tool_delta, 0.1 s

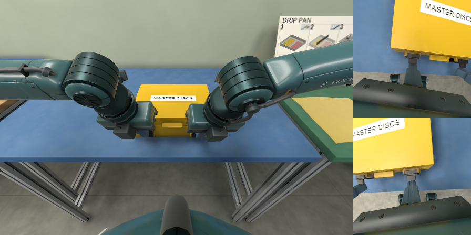R 63 296 263, -15 92 37, 99 12 12, 0. L -87 294 266, 15 92 35, 99 -12 -12, 0. Base. Head 0 42. Camera 1184, 0 67 74, 100 0 0

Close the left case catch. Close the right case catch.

R495499488 L495501488500500500501 B500500500 E500500
